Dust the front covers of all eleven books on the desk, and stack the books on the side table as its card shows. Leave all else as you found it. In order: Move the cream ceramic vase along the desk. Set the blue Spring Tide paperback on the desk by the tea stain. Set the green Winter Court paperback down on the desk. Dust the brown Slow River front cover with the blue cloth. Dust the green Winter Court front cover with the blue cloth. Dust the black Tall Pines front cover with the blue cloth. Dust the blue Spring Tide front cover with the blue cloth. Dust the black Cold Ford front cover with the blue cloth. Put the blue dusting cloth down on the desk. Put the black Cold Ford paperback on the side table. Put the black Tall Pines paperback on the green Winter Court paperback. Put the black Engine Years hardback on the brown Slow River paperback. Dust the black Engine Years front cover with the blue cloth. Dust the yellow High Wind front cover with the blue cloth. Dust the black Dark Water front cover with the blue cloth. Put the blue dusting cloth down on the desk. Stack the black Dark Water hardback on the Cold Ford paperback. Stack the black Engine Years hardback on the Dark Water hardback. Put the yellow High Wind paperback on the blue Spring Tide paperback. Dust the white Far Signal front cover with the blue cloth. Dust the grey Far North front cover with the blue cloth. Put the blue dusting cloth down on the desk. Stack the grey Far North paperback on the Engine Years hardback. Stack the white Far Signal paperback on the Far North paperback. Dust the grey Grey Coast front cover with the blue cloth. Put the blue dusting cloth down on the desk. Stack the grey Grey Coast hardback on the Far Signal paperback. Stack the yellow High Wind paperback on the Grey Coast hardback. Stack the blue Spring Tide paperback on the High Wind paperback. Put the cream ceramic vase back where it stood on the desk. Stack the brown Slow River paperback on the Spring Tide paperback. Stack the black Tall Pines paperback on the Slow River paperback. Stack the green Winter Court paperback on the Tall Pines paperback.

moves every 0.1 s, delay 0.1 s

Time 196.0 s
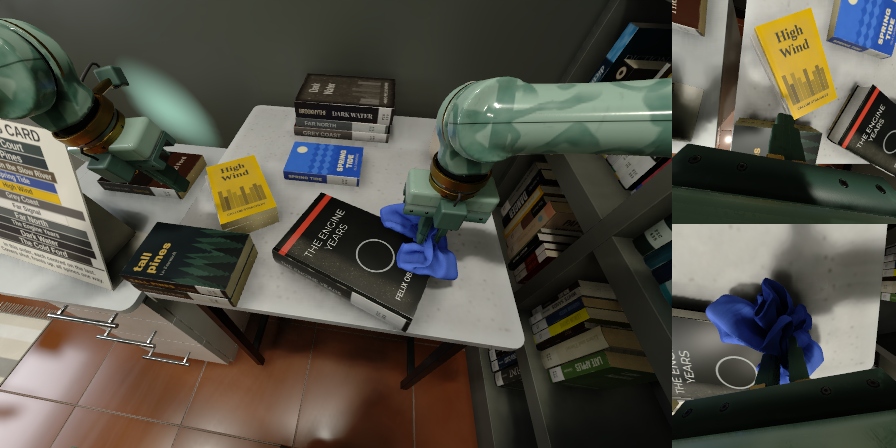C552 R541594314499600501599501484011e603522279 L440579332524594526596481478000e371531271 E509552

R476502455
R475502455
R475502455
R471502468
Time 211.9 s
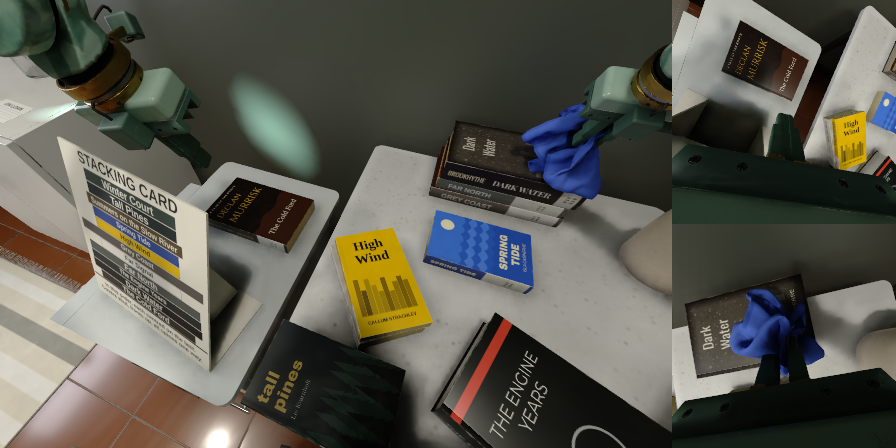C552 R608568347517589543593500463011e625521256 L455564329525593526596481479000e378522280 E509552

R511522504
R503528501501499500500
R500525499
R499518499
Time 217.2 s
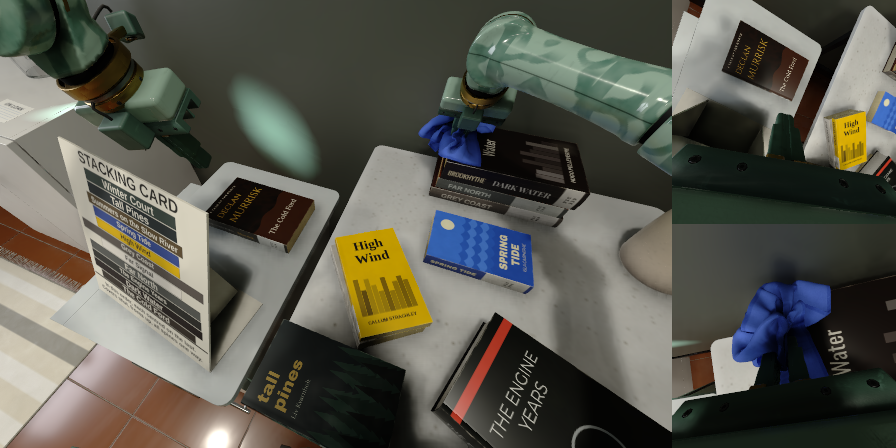C552 R570584380518587545593500462011e588536289 L455564329524593526596481479000e378522280 E509552

R540501500
R551501484
R552502480
R550502480
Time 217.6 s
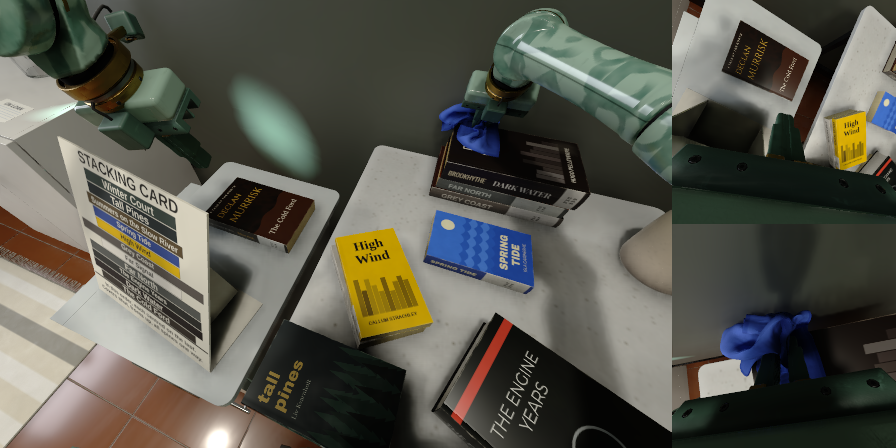C552 R585585384519586547593500462011e590538288 L455564329525593526596481479000e378522280 E509552

R549503480
R551503480
R551503480
R551503481
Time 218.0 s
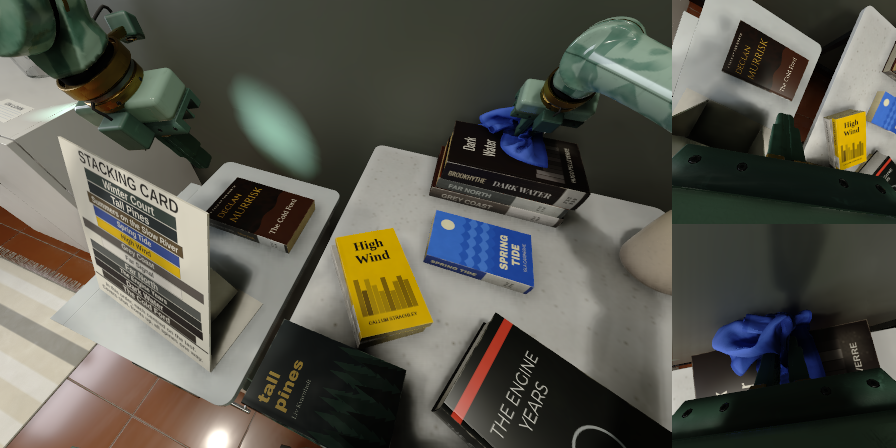C552 R606585376519586547593500462011e606539279 L455564329525593526596480479000e378522280 E509552

R549503480
R528503468499500500500
R500504454
R483504445
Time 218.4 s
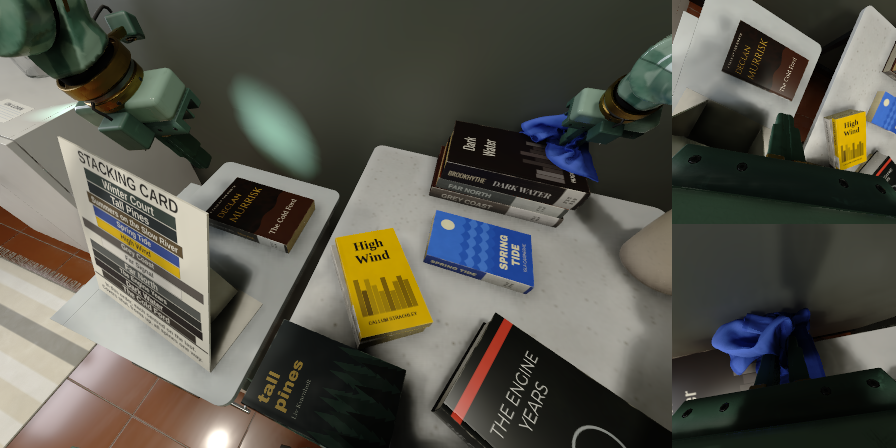C552 R623584366519586547593500462011e618540268 L455564329525593526596480479000e378522280 E509552

R479504444498499501500
R485504460
R493504482
R498504497498500501500
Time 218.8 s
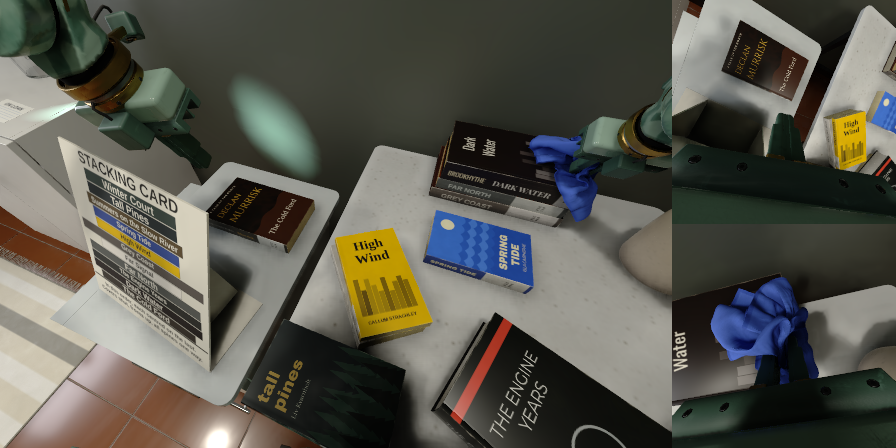C552 R616584346519586548593500463011e629540252 L455564329525593526596480479000e378522280 E509552

hold
hold
hold
hold
R500494500
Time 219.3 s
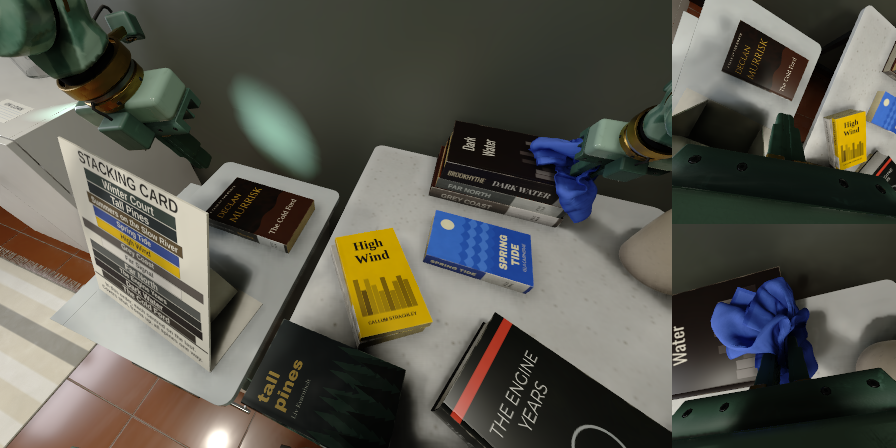C552 R616584345519586547593500462011e629540252 L455564329525593526596481479000e378522280 E509552

R499485500
R497471499
R493462496498499500500
R480470488494498501500
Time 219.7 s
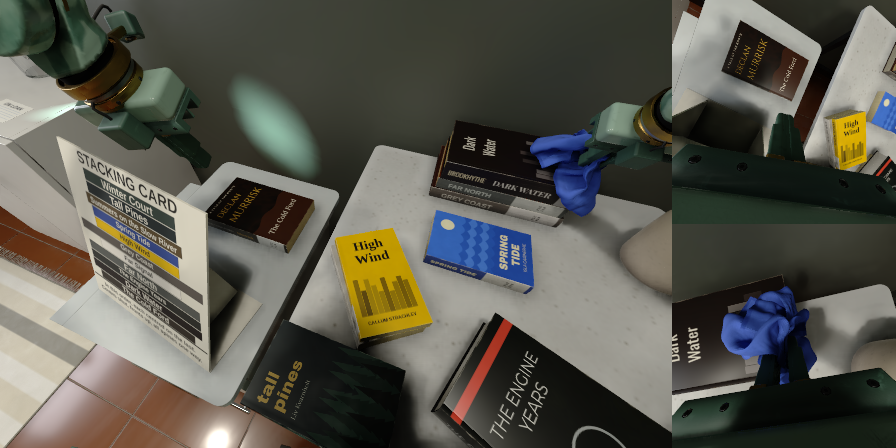C552 R615576345519587546593500463011e629538252 L455564329524593526596481479000e378522280 E509552

R466486480490496502500
R456502474488495503500
R452511472487495504500
R451516470486494504500
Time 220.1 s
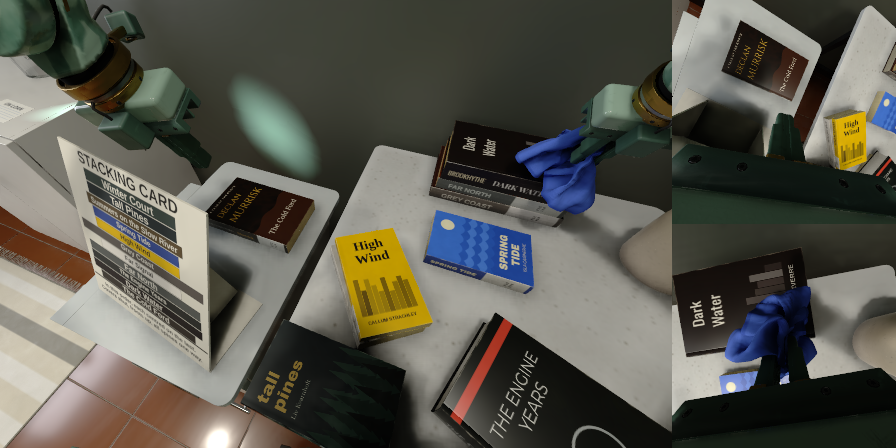C552 R600571337513593535595499468011e628533254 L455564329525593526596481479000e378522280 E509552

R450516470486494504500
R451516469486494504500
R451516469485494504500
R452515470486494504500
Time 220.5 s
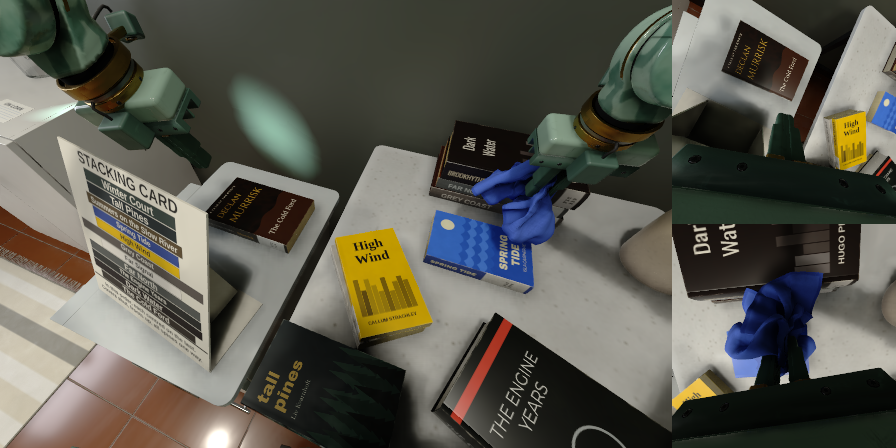C552 R580578325506598518597499476011e624531260 L455564329524593526596481479000e378522280 E509552

R454513472487494504500
R464510478490495503500
R477507485493497502500
R489503492
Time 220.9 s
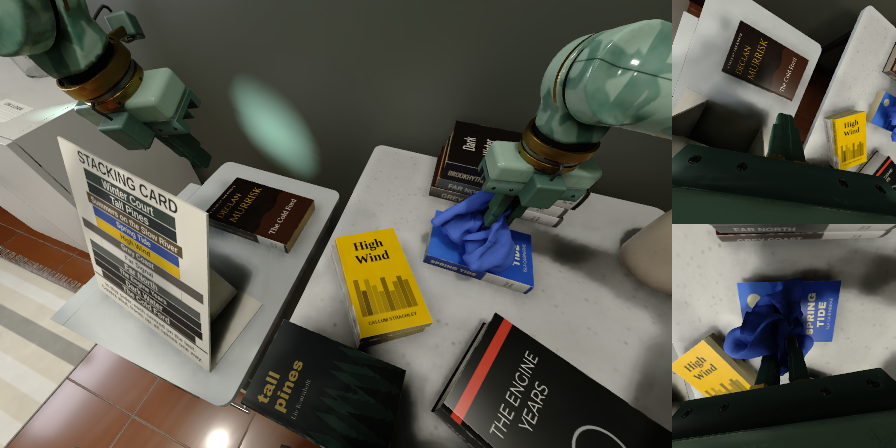C552 R563583315501600502599500483011e618530267 L455564329524593526596481479000e378522280 E509552

R496501497
hold
hold
hold
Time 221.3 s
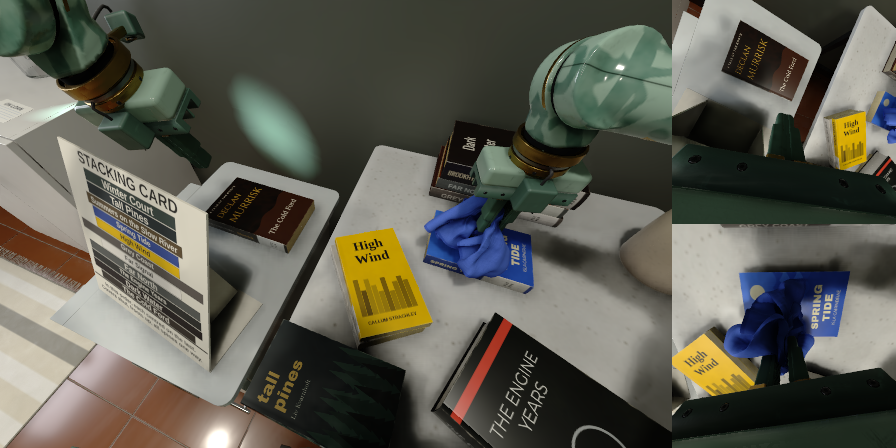C552 R561584314500600500599500484011e617531269 L455564329525593526596481479000e378522280 E509552

B498494494
B495482483
B492469471
B489460462
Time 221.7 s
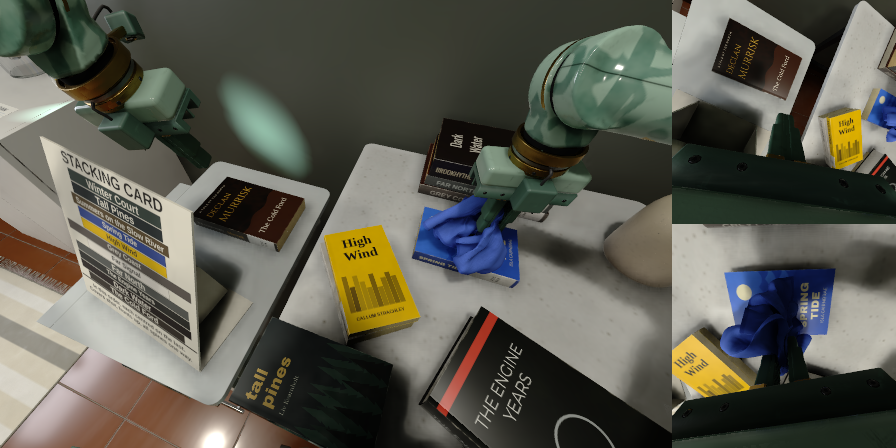C552 R561583314501600500599499484011e616530270 L455564329525593526596480479000e376522279 E509552

B487454457
B486453455
B487456458
B490463465
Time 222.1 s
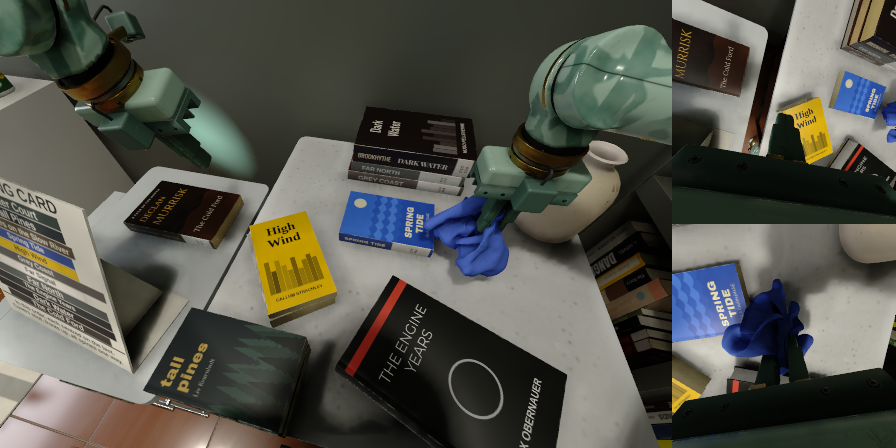C552 R561584314500600500599500484011e613531271 L455564329524594526596481479000e374522279 E509552

B493474476
B497487488
hold
hold
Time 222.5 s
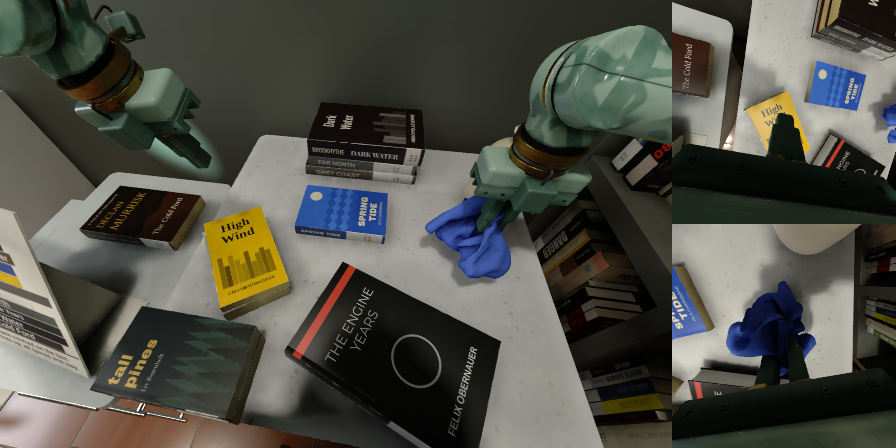C552 R561584314500600501599500484011e617531269 L455564329524593526596481479000e378522280 E509552

hold
hold
R500499499
hold
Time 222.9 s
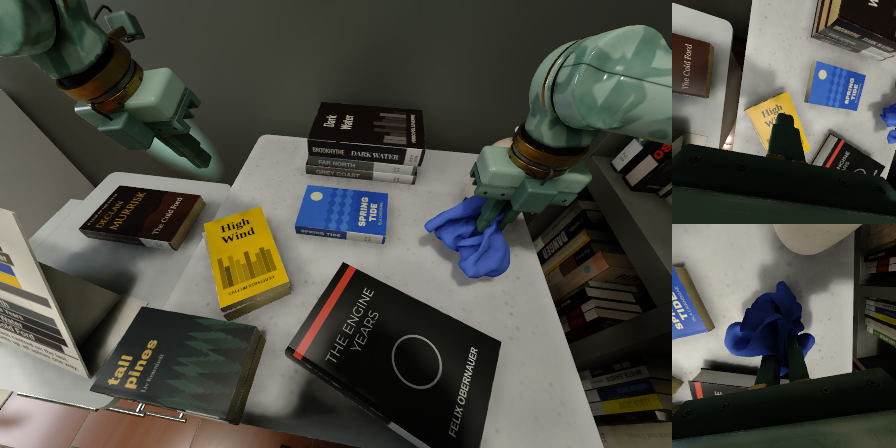C552 R561584314500600500599500484011e617531269 L455564329524593526596481479000e378522280 E509552

hold
hold
R502503498 L502499500
R503509497500501500500 L503499500500501500500
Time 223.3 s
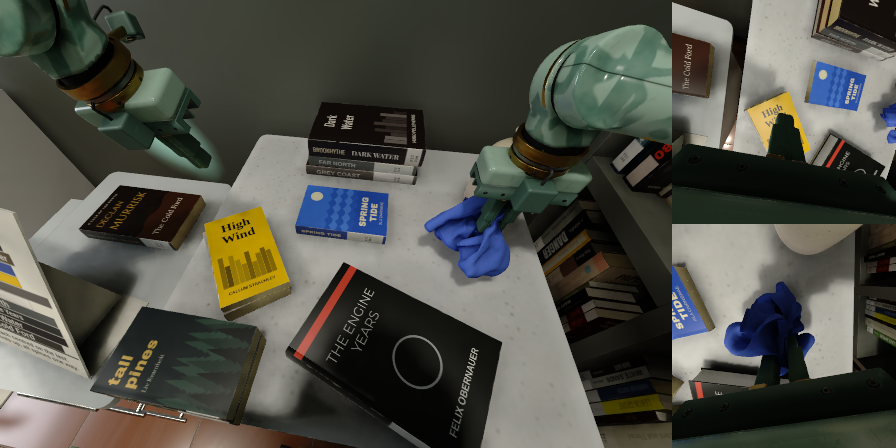C552 R561584314500600500599500484011e617531269 L455564329525593526596481479000e378522280 E509552

R503521498 L503499500
R501532499
R500538500
R500538500
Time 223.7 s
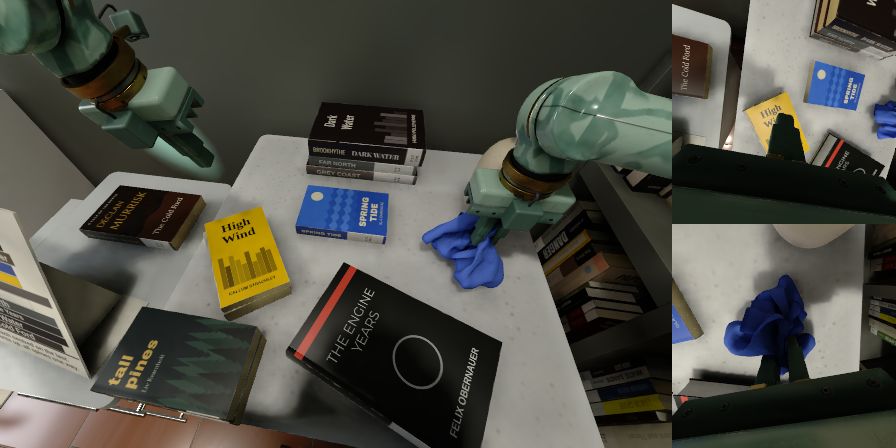C552 R562594313500600500599500483011e618535268 L456564330525593525596481478000e379521281 E509552

R500531499
R499522499501500501539
R499511499
R500503500500500500500
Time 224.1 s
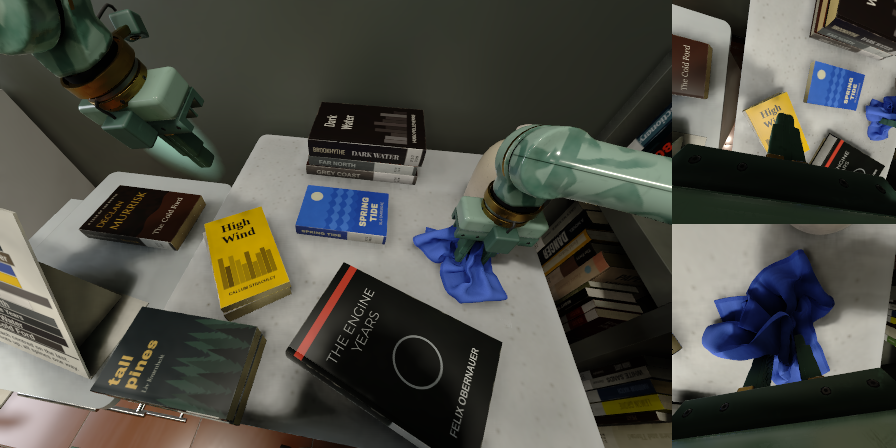C552 R562606314500600500599500483043e617543268 L456564330525593525596481478000e379521281 E509552

hold
hold
hold
R500494499
R500487499
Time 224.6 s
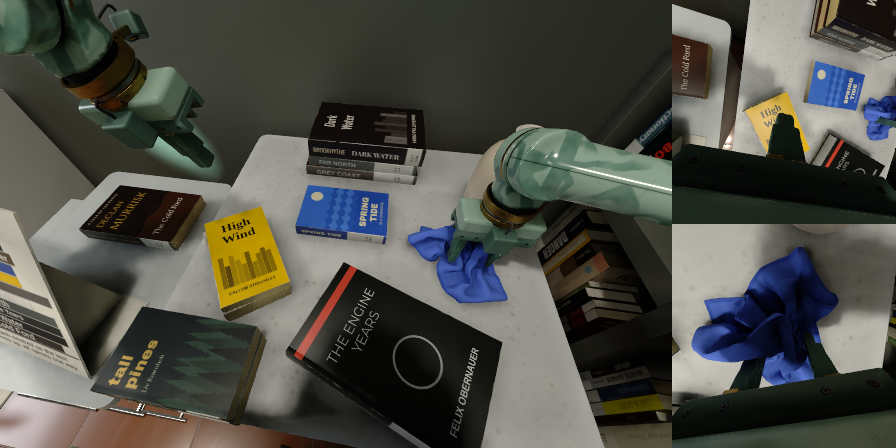C552 R562606314500600500599500483050e617544268 L456564330525593525596481478000e379521281 E509552

R500477499
R500469499
R501465499
R501466499
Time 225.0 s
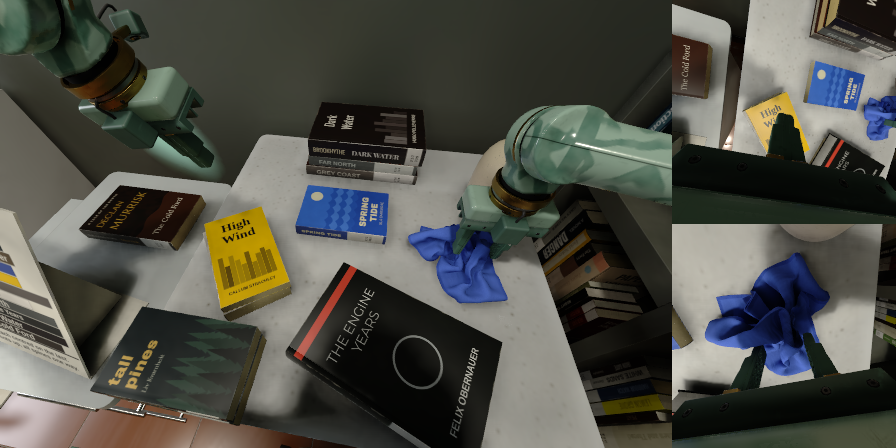C552 R562598313500600500599500483050e618539268 L456564330525593525596481478000e379521281 E509552

R500474499
R500483500
R500491500
hold
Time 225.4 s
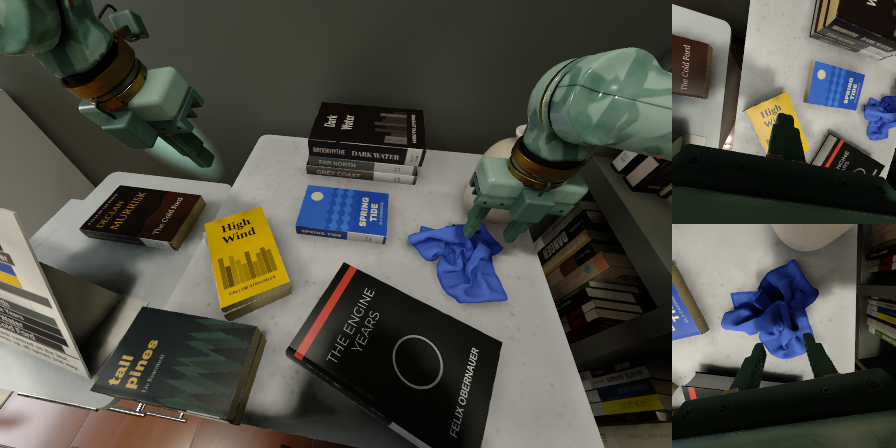C552 R562587313500600501599500483050e618532268 L456564330525593525596481478000e379521281 E509552

hold
hold
B500503498
B500513492
B501527484
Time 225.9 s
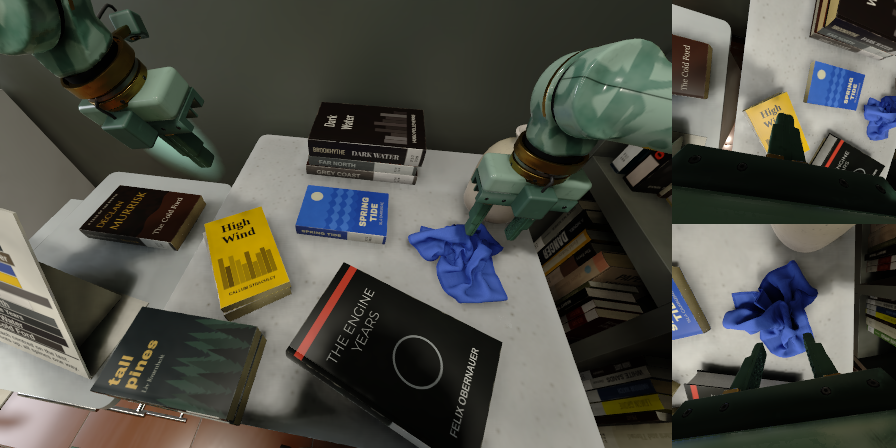C552 R562586313500600500599500483050e618531268 L456564330525594525596481478000e378521281 E509552

B501540477
B502549472
B502553469
L500500500 B502553469
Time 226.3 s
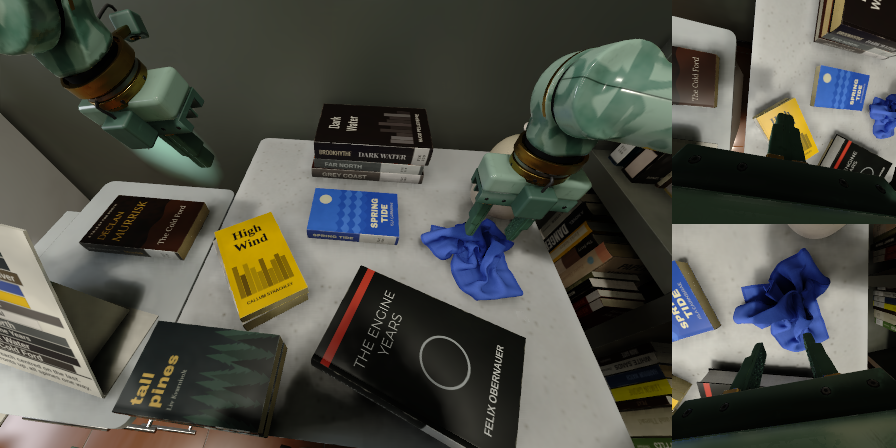C552 R562586313500600500599500483050e618532268 L456564330525593526596481478000e379521281 E509552

B502548472
B501539478
B500526485
B500512493
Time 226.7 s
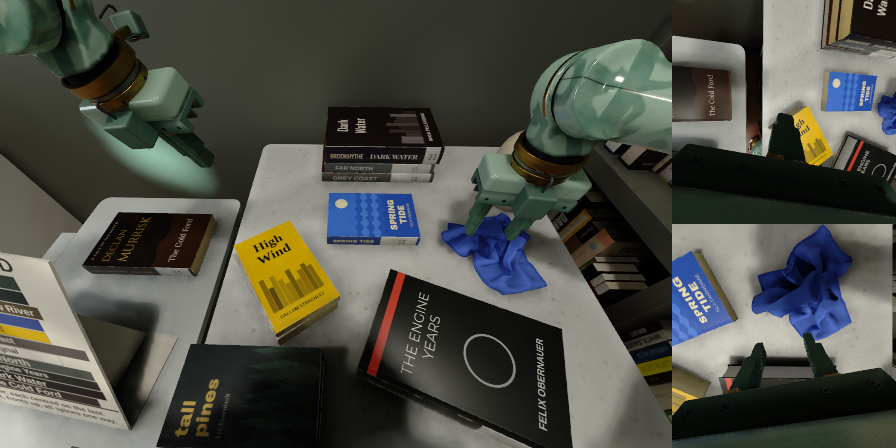C552 R562586313500600500599500483050e619531267 L456564330525593525596480478000e379522281 E509552

hold
hold
hold
hold
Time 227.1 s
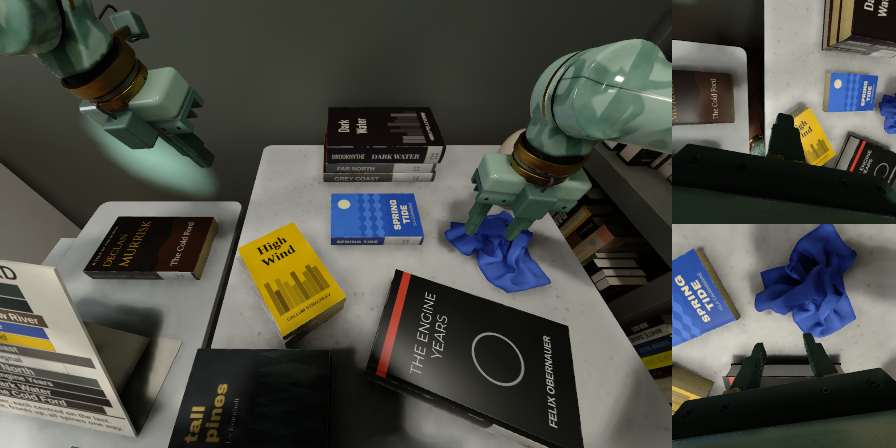C552 R562586313500600500599500483050e618531268 L456564330525594525596481478000e379522281 E509552

R499498506502499501503 L504501505
R498497515503498503512 L509503512500499500500
R495495529506497505500 L515506524499498500500
R492493541509496507509 L521508533499497500500
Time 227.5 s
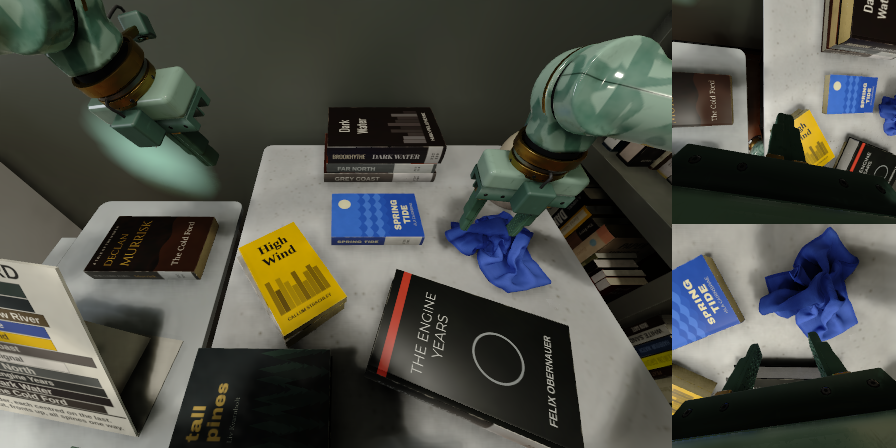C552 R562585316498600502599502485062e618532268 L458565332525594525596481479000e381521283 E509552

R491491549510495508500 L525510539499497500500
R491490551511494509509 L527510541499497500500
R490489552512494509500 L527510542500497500500
R490489552512494509510 L527510542500497500500
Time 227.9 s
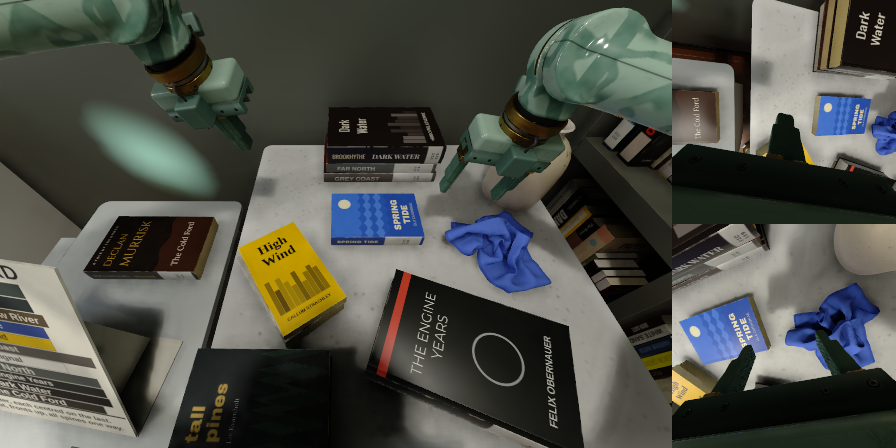C552 R559582335487598514599515492080e613536273 L468569347523594524597480483000e393521295 E509552

R490489552512494509500 L527510542500496500500
R490488552513495509509 L528510542500496499500
R490488552513495509500 L528510542500497499500
R491488551512495509508 L527510542500497500500
